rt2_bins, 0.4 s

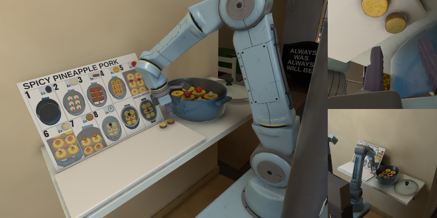R 414 84 67, -13 -23 -96, 87 -49 -1, 40. Camera -124 479 432, 73 -50 -46, -61 -79 -11

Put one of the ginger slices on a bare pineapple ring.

0 131 129 103 128 128 128 114
